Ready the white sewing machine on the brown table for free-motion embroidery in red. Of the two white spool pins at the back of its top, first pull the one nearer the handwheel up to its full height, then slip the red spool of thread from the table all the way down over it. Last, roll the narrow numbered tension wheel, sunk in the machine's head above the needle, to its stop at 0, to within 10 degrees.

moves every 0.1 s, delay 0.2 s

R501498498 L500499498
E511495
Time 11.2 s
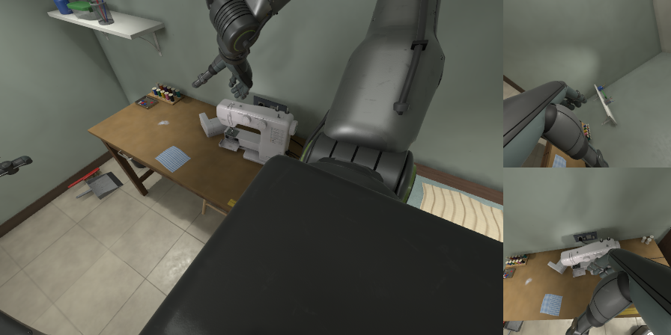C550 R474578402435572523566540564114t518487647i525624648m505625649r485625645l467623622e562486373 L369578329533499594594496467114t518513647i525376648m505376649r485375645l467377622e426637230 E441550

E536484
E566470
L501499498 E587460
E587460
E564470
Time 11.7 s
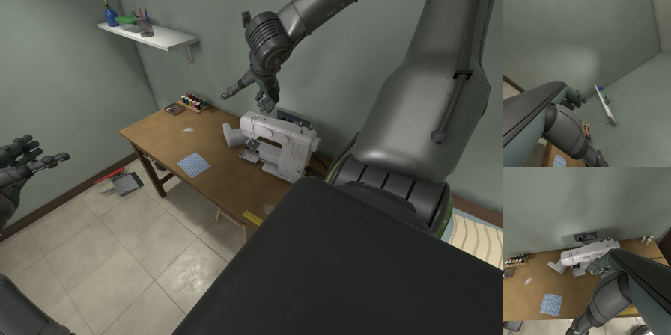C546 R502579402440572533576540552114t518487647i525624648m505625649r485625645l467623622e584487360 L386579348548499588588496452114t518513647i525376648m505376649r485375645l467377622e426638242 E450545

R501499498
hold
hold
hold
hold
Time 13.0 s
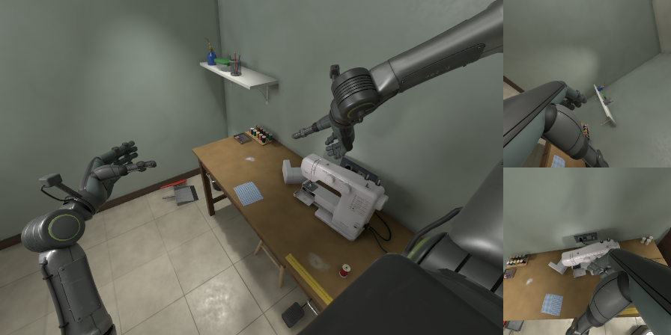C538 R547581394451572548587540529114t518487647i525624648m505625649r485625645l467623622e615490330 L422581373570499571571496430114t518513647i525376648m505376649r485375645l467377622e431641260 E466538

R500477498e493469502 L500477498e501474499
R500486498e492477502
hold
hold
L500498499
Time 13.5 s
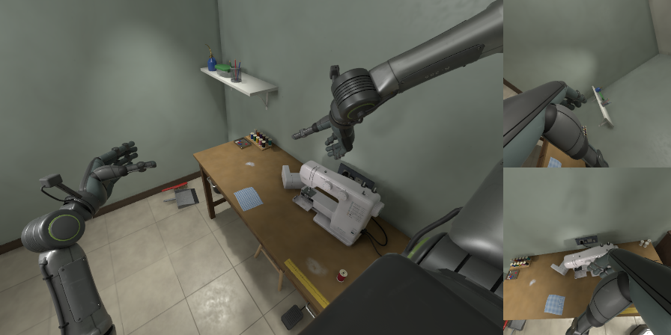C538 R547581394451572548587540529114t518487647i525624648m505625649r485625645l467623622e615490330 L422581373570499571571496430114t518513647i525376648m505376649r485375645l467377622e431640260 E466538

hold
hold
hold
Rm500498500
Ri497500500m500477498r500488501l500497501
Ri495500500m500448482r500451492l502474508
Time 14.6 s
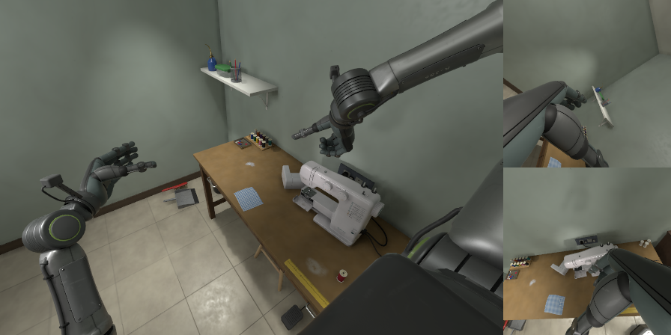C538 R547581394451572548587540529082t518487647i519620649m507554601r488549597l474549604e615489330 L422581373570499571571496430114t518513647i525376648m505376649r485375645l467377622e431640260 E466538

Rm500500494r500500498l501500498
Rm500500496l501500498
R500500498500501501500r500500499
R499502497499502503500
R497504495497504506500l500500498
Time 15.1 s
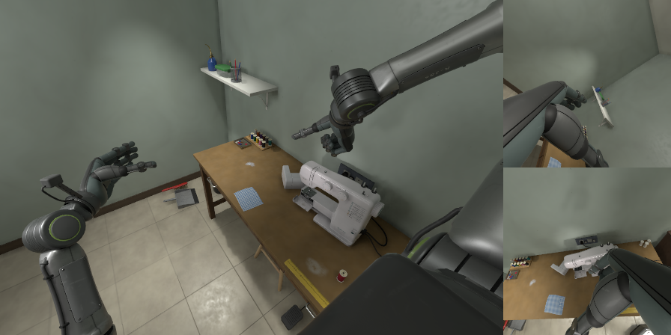C538 R547581394451572548587540529081t518487647i519619649m507552588r488547579l475546574e615489330 L422581373570499571571496430114t518513647i525376648m505376649r485375645l467377622e431640260 E466538

R496506494495506509500
R495508493494508512500
R493510492492510514500
R491512491491512517500
R489513490489514519500
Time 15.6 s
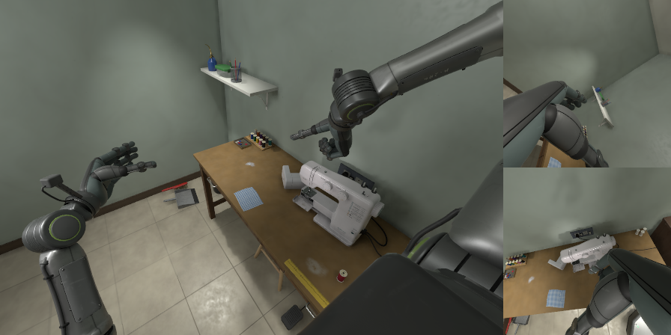C538 R546584393446569548584551520081t518487647i519619649m507552588r488547579l474546571e616491331 L422581373570499571571496430114t518513647i525376648m505376649r485375645l467377622e432640260 E466538

R487513489488516522500
R485513490487519524500
R484512490485521526500
R482511490483524528500
R480509491482526530500
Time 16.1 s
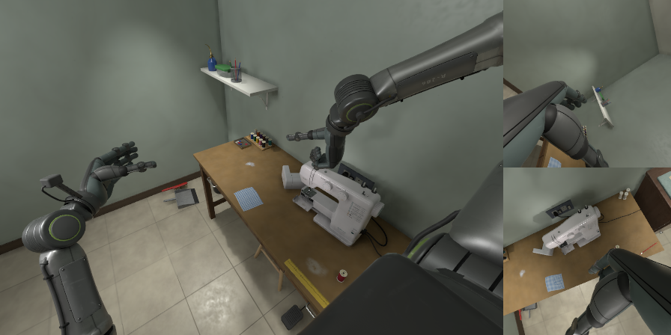C538 R540590389438560551566575492081t518487647i519619649m507552588r488547579l474546571e618495332 L422581373570499571571496430114t518513647i525376648m505376649r485375645l467377622e431640260 E466538

R480507493480529532500
R480505496479532533500
R480502499477534534500
R481499503476536535500
R482496507474538536500
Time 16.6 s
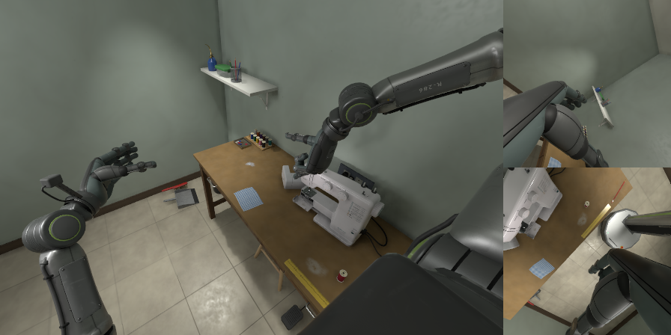C538 R531593388438548563516586451081t518487647i519619649m507552588r488547579l474546571e623502334 L422581373570499571571496430114t518513647i525376648m505376649r485375645l467377622e431640260 E466538

R485493511473540537500
R490491517471541538500e517529501
R494490522470542539500e519534500
R501490527470544540500e519534499
R507490532470545541500
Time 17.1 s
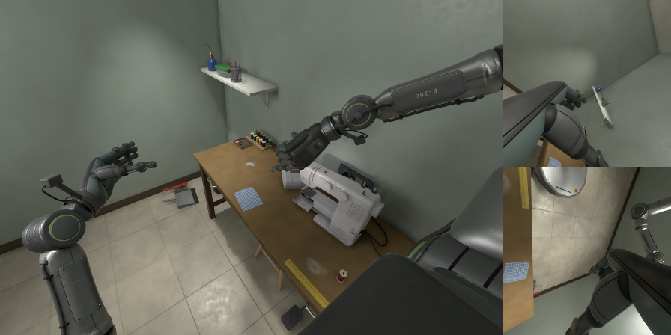C538 R525591394455547576442550435081t518487647i519619649m507552588r488547579l474546571e626509335 L422581373570499571571496430114t518513647i525376648m505376649r485375645l467377622e432640260 E466538

R514491535470546541500
R522493538470546542500
R530496540470546542500
R538500542471547542500
R547504542472547542500
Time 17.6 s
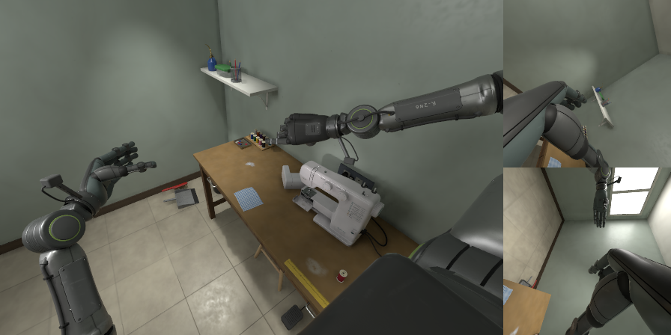C538 R530590409475562575403480484081t518487647i519619649m507552588r488547579l474546571e632520334 L422581373570499571571496430114t518513647i525376648m505376649r485375645l467377622e431640259 E466538

R555510540474548541500
R562515536476548540500
R568520530477548539500
R572524524479548537500
R575528518481548535500
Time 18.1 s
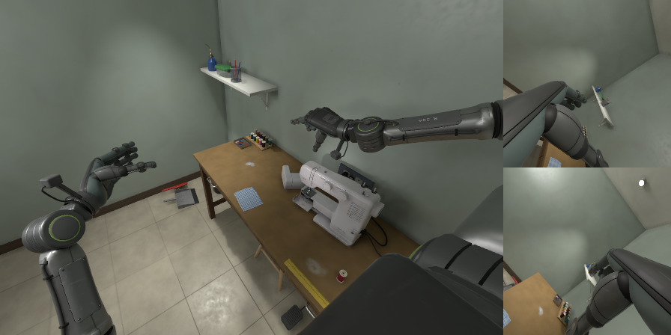C538 R550594426479576561446439558081t518487647i519619649m507552588r488547579l474546571e638533332 L422581373570499571571496430114t518513647i525376648m505376649r485375645l467377622e431640259 E466538

R577532511483547533500
R578536503485547530500
R577538495487546527500
R574539488488545525500
R570539482489543522500
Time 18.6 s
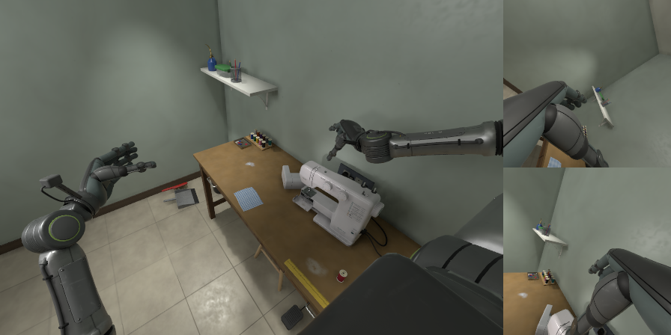C538 R581608434477581554527452583081t518487647i519619649m507552588r488547579l474546571e642541328 L422581373570499571571496430114t518513647i525376648m505376649r485375645l467377622e431640259 E466538

R566538477490541519500
R560537473491539517500
R555535469492537514500
R549532468493534512500
R543529467494531510500
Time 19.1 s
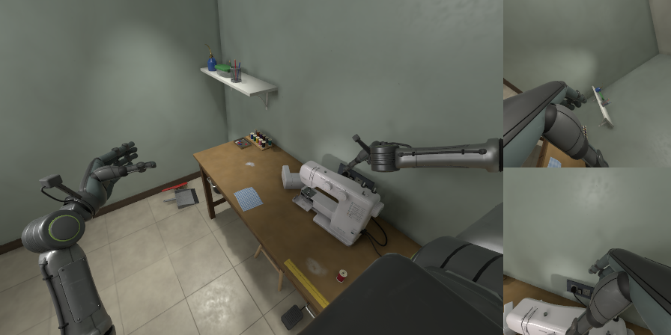C538 R609625426484583554581480555081t518487647i519619649m507552588r488547579l474546571e645548324 L422581373570499571571496430114t518513647i525376648m505376649r485375645l467377622e431640259 E466538

R537525467494528508500
R532522469494525506500
R527518471495521505500
R522515475496518504500
R517512478497515503500
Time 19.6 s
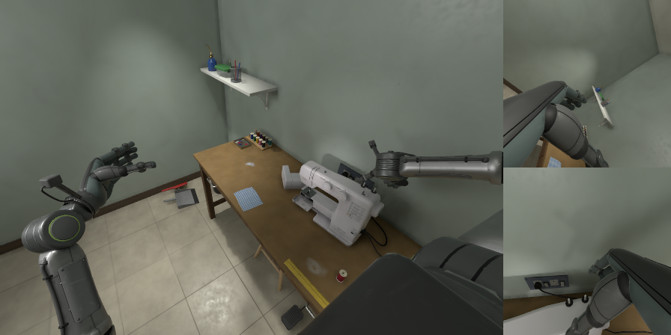C538 R627638414495585552599496517081t518487647i519619649m507552588r488547579l474546571e647554320 L421581373570499571571496430114t518513647i525376648m505376649r485375645l467377622e431640259 E466538

R513508483497511502500
R508505488498508501500
R505502493
hold
hold
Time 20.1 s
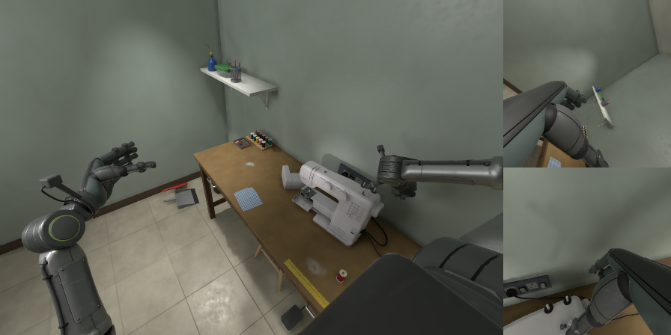C538 R633643407500587549600500499081t518487647i519619649m507552588r488547579l474546571e648557319 L421581373570499571571496430114t518513647i525376648m505376649r485375645l467377622e431640259 E466538

R500498498
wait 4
R500497497
R499496496
hold
hold
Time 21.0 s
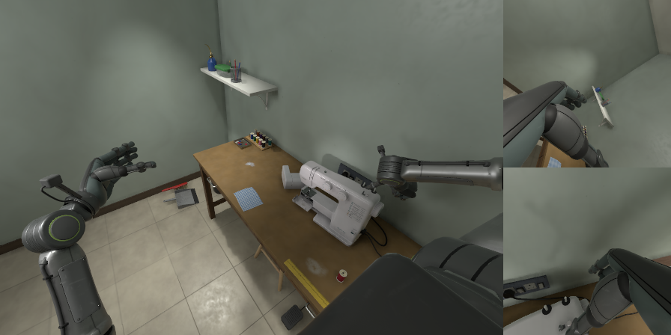C538 R634643406501588548600500498081t518487647i519619649m507552588r488547579l474546571e648557319 L421581373570499571571496430114t518513647i525376648m505376649r485375645l467377622e431640259 E466538

R500498498
hold
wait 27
R500500500t500507501i499498500
R500502501t500510501i499495500
R499503503t500512501i500492500
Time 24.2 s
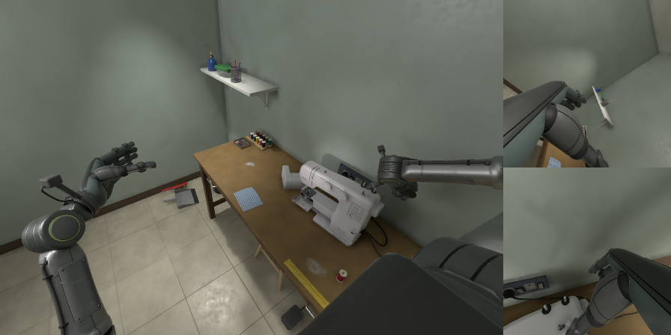C538 R634642406501588548600500498081t518487647i519619649m507552588r488547579l474546571e648556319 L421581373570499571571496430114t518513647i525376648m505376649r485375645l467377622e431640259 E466538

R499504503t500511500i500496498
R499504503t500511500
R499504503t500511500i500497499
R500504503t500511500i500493500
R500503503t500511500i500490500
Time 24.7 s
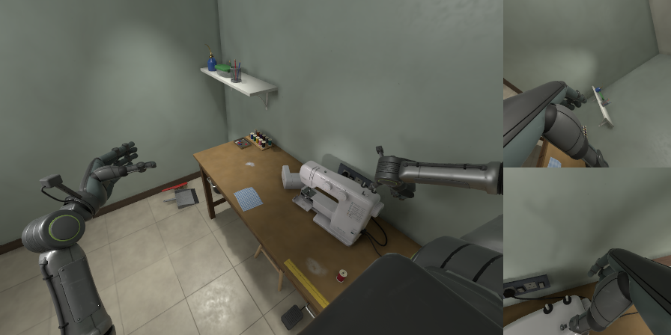C538 R633644408501588548600500498059t518504648i518608649m507552588r488547579l474546571e648562318 L421581373570499571571496430114t518513647i525376648m505376649r485375645l467377622e431640259 E466538

R500503504t500510500i500489500
R499504504t500509500i500489500
R499504504t500509500i500489500
R499505504t500509500i500489500
R500508506t500509500i500489500
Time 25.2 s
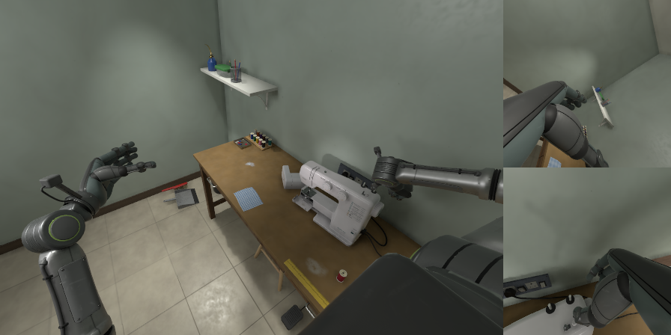C538 R633646410501588548600500498036t518519648i518595649m507552588r488547579l474546571e647568318 L422581373570499571571496430114t518513647i525376648m505376649r485375645l467377622e431640259 E466538

R500512509t500510500i500489500
R500514511t500502499i500496499
R500515512t501515496i502484496m500500498r500501498l501500498
R500514512t500501500i500498500m500501500r500501500l501500500
R500512511t500501501i499499501
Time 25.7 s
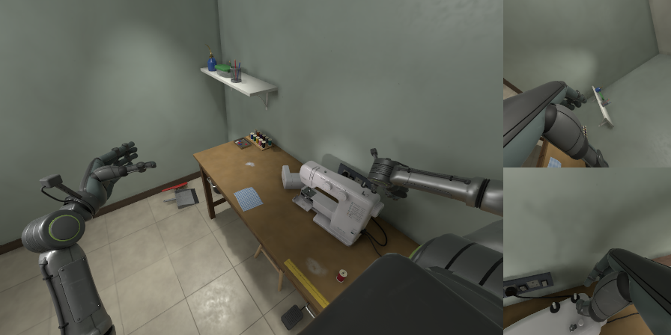C538 R633651414501588548600500498015t518532648i518580649m507552588r488547579l474546571e645578318 L421581373570499571571496430114t518513647i525376648m505376649r485375645l467377622e431640260 E466538

R500507507t500499501i499501501m500500501r500500501
Rt501518494i502482494m500500498r500500498l500501498
Rt500502500i500498500m500499500r500499500l499500500
Rt499496501i499505501m500500501l500500501
Rt499490503i498511503r500500501
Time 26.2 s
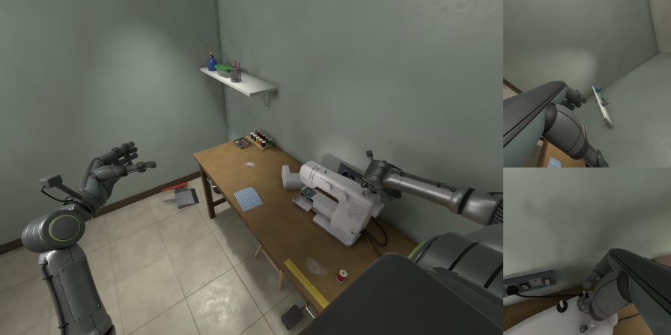C538 R633656418501588548600500498004t518540647i519571648m507552588r488548578l475547571e642587318 L422581373570499571571496430114t518513647i525376648m505376649r485375645l467377622e431640259 E466538

Rt500495501i499505501l501500500
hold
R500499498501500499500
Rt500505500i500497500
R499499498i500496500
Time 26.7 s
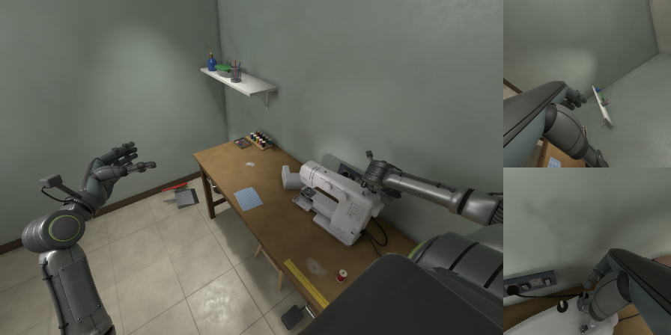C538 R633656418501588548600500498011t518536648i518576649m508552589r488548578l475547571e642587318 L422581373570499571571496430114t518513647i525376648m505376649r485375645l467377622e431640259 E466538

Ri501496500
Rt500504500i501495500
Rt500504500i501496500
Rt500504500i500496500
Rt500504500i500496500
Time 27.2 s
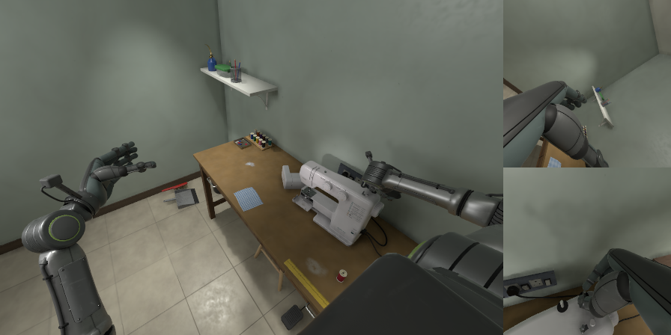C538 R633656418502587549600499498002t518541648i519570649m508552589r488548578l475547571e642588318 L422581373570499571571496430114t518513647i525376648m505376649r485375645l467377622e431640259 E466538

Rt500504500i500496500
Rt500499500i501495500
Rt500501500i500497500
Rt500505498i501495498m500500499
Rt501511497i501492497m500500496r500500497l500500497
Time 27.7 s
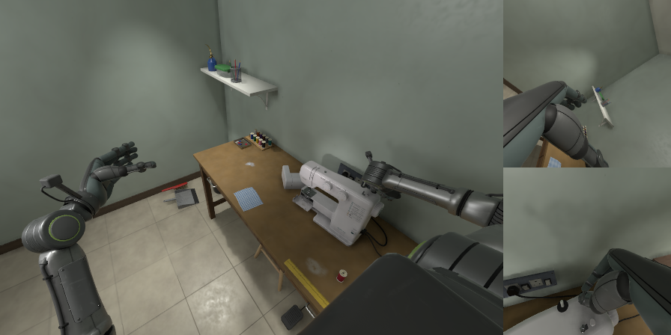C538 R633656418502587549600499498000t518544648i519566650m507552589r488548578l475547571e642588318 L422581373570499571571496430114t518513647i525376648m505376649r485375645l467377622e431640259 E466538

Rt501514495i502489495l501500497
Rm500500496r500500496
Rt501512496i502489496m500500496r500500497l501501497
Rm500500496r500500497
Rm500500496r500500497l500500497
Rm500500496r500501497l500500497
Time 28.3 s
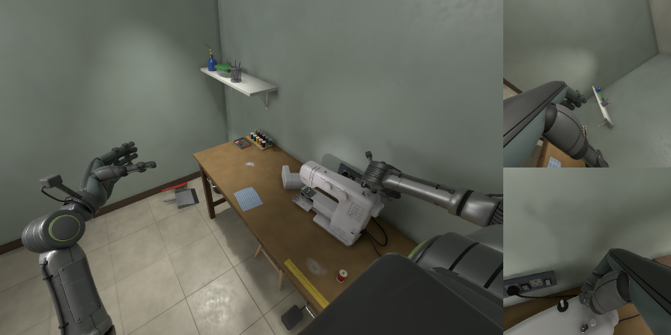C538 R633656418502587549600499498000t518546647i519565649m508552583r488548574l475547567e642588318 L422581373570499571571496430114t518513647i525376648m505376649r485375645l467377622e431640259 E466538

hold
Rm500500497r500501497l500501497
Rm500500497r500501497
R500495498
R500492498t502512496m500501498r499501498l500501499
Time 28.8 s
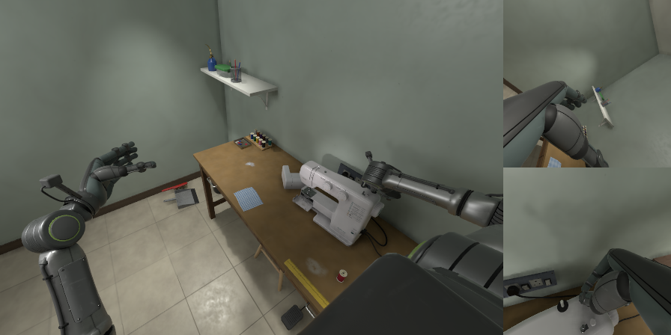C538 R633656418502587549600499498000t518546648i520565649m508552578r489548570l475548563e642588318 L422581373570499571571496430114t518513647i525376648m505376649r485375645l467377622e431640259 E466538

R500489498
R500487498
R500487498r500502499l500501499
R500487498
R500487498
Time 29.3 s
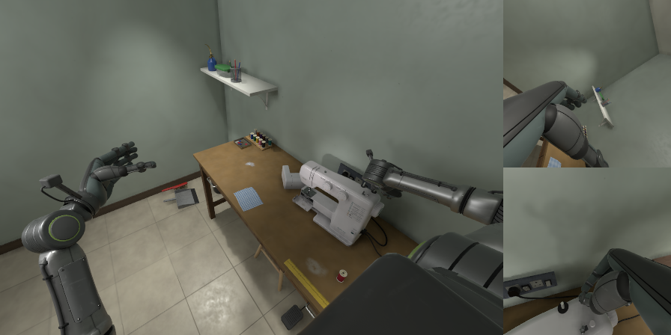C538 R633654418502587549600499498000t518546648i520565649m508554575r488549567l474549561e643585318 L422581373570499571571496430114t518513647i525376648m505376649r485375645l467377622e431640259 E466538

R500488498
R500491498
hold
hold
hold
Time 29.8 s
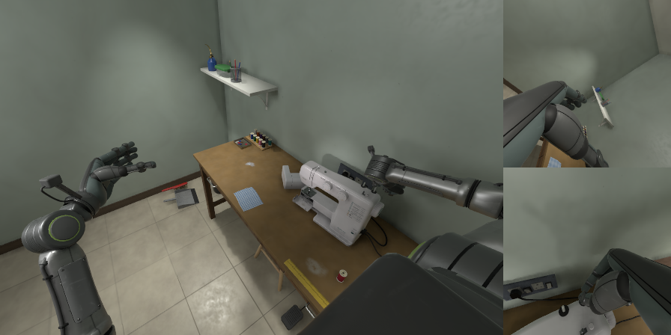C538 R633650418502587549600499498000t518546648i520565649m508554575r488551566l474550560e644580319 L422581373570499571571496430114t518513647i525376648m505376649r485375645l467377622e431640259 E466538

R500497497t502509497i501492497
Rt501503499i501497499
Rt500499500i500501500
R500496496
R500492490i500501500
R498488482t500499500i500501500
R494485473500499500500t500497500i499503500
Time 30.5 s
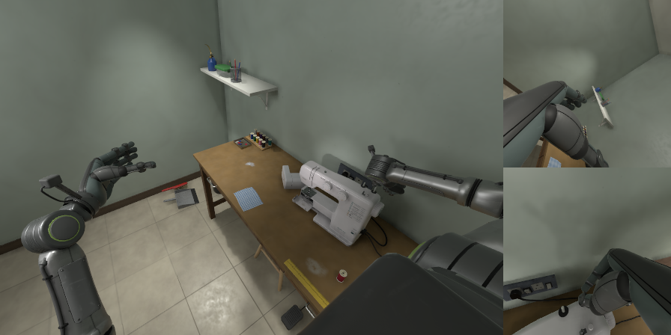C538 R633649418502587549600499498000t518544648i520566649m508554575r488551566l474550560e644580319 L421581373570499571571496430114t518513647i525376648m505376649r485375645l467377622e431640259 E466538

R487485467499498500500t500493500i499507500m500498504r500498504l501498504
R476491461499497500500t500491500i498511500m500498505l500498504
R465498457498496500500t500489500i499512500m500499509r500498508l501498507
R458505454498495501500t500488500i499512500r500499506
R456509452498495501500t501488500i500512500m500501505
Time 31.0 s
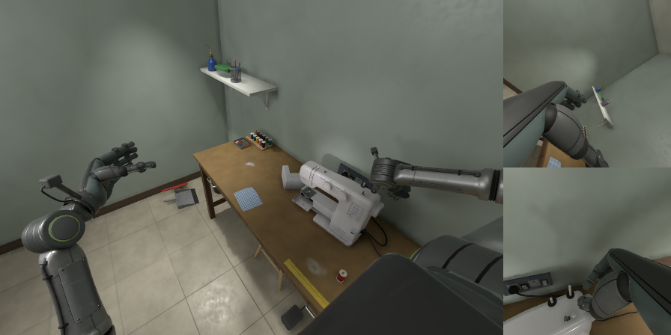C538 R628645406501587549600499500008t517537648i518574649m508552579r488549570l474548564e648567318 L421581373570499571571496430114t518513647i525376648m505376649r485375645l467377622e431640259 E466538

R458515452499495501500i500509500m500500503r500500502l500500502
R461522451499495500500t500495500m500500503r500500502l500500502
R466531453499495500500m500500503r500500503l500500502
R471537454499496500500
R476543456499496500500l501499501
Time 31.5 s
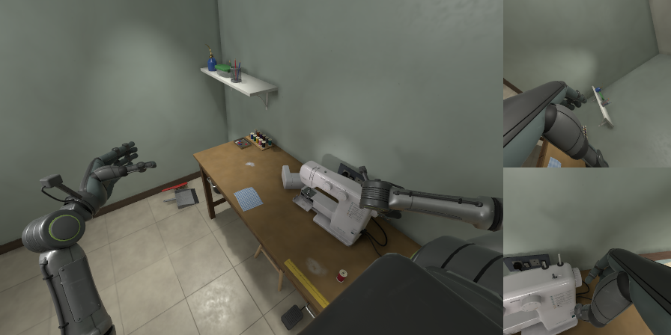C538 R611651386497588547600499507029t518523648i518588649m508552587r488548577l474547569e649579310 L422581373570499571571496430114t518513647i525376648m505376649r485375645l467377622e431640260 E466538

R479546457499497500500
R483549458499497500500
R485551459500497500500
R488553460500497500500
R489553462500497500500
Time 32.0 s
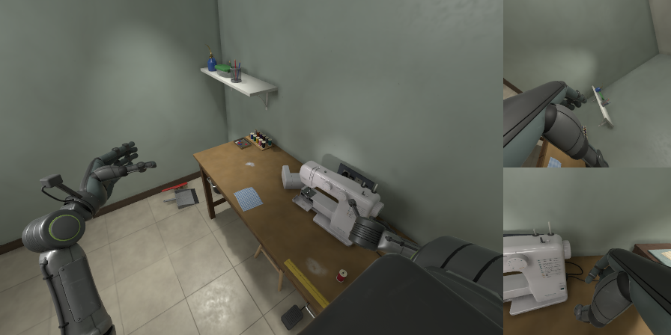C538 R602670369495589545599499513030t518523648i518589649m508552588r488548578l475546571e640612286 L422581373570499571571496430114t518513647i525376648m505376649r485375645l467377622e431640260 E466538

R490553462500497500500
R491553463500497500500
R491551464500497500500
R492548466
R493539472499498500500
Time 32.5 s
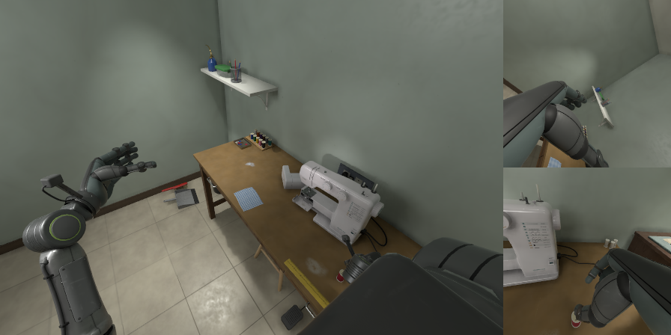C538 R598692354493589544598499517030t518523648i518589649m508552588r488548578l475546571e625631258 L422581374570499571571496430114t518513647i525376648m505376649r485375645l467377622e431640260 E466538

R495529479
R497516488
hold
hold
hold
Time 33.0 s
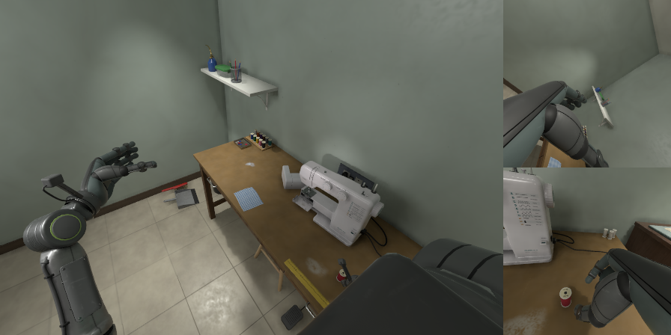C538 R596706345492590543598499519030t518523648i518589649m508552588r488548578l475546571e613637244 L422581374570499571571496430114t518513647i525376648m505376649r485375645l467377622e431640260 E466538

hold
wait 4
R498504509
R497509517500500501500t500502500i500499500
R496515523t500503500i500497500
R497518523t500507499i500493499m500500498r500500498l500500499
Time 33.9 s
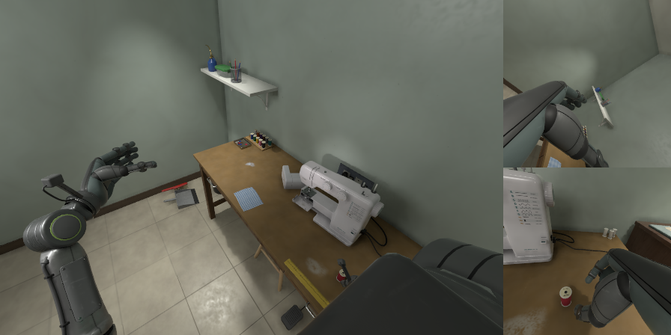C538 R595707346492590543598499519030t518523648i518589649m508552588r488548578l475546571e613638244 L422581374570499571571496430114t518513647i525376648m505376649r485375645l467377622e431640260 E466538

R497520519t500501500i500499500m499500500r500499500l500500501
R498521514l500500501
R498520510m500500501r500500501l500500501
R498518507
R498512504t500499500
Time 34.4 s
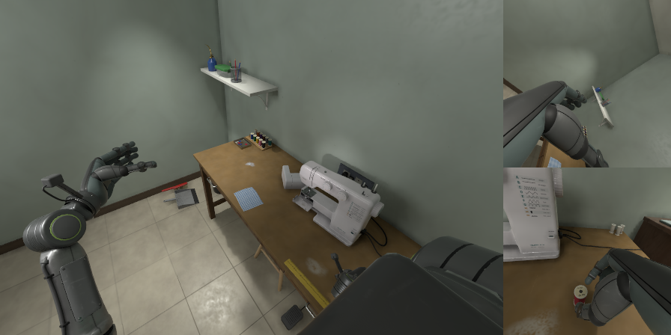C538 R594716355491590543598500519026t518526648i518586649m507552588r488547578l475546571e610642253 L422581374570499571571496430114t518513647i525376648m505376649r485375645l467377622e431640260 E466538

hold
hold
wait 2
Rt500503500i499497500
Ri500498500
Rt500506499i500494499m500500498r500500498l500500498
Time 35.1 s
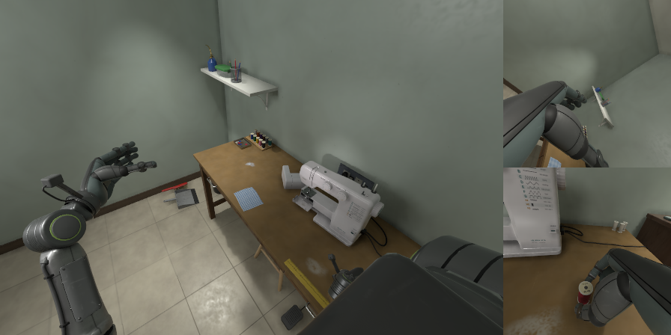C538 R594720356491590543598500519027t518525648i518587649m508552588r488548578l475546571e607644255 L422581374570499571571496430114t518513647i525376648m505376649r485375645l467377622e431640260 E466538

Rt500501500i500498500m499500500r499500500l501500500
Rt500504500i500495500m500500501r500500501
Rt500506501i500494501r500500501l500500501
Rt500509500i500490500
Rt500504500i500495500
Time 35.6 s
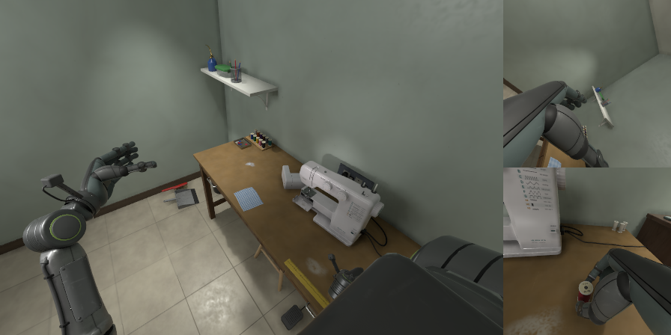C538 R594720356491590543598500519019t518530648i518582649m507552588r488548579l475546571e607644255 L422581374570499571571496430114t518513647i525376648m505376649r485375645l467377622e431640260 E466538

Rt500505499i500494499m500500499r500500499l500500499
Rt501509498i501491497m500500496r500500496l501500497
Rt501512497i502488496l501501497
Rm500500496r500500496l501501497
Rt501513496i502489497m500500496r500500497l501501497
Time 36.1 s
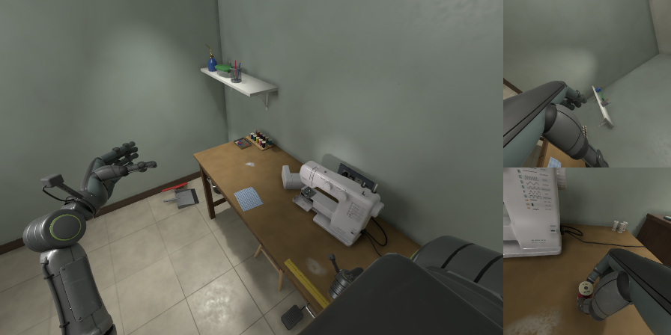C538 R594720356491590543598500519010t518535648i518574649m508552586r488548576l475546569e607644255 L422581374570499571571496430114t518513647i525376648m505376649r485375645l467377622e431640260 E466538

Rm500500496r500500497l501501497
Rt501512497m500500496r500500497l500501497
Rm500500496r500501497l500500497
hold
Rm500500497r500501497l500501497
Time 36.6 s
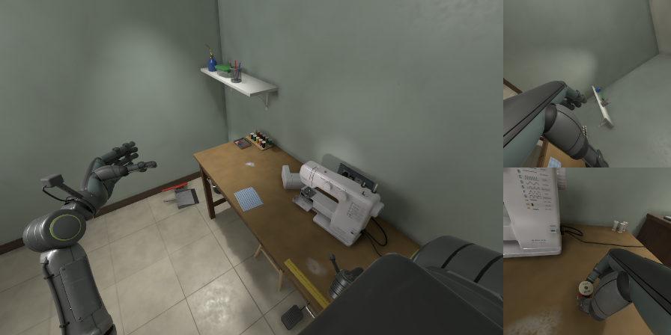C538 R594720356491590543598500519009t518536648i519575649m508552580r489548571l475548565e607644255 L422581374570499571571496430114t518513647i525376648m505376649r485375645l467377622e431640260 E466538

R500493498m500500497l500501498
R500484498
R501469501m500501498r499501498l500501499
R502455507500501500500
R505445514
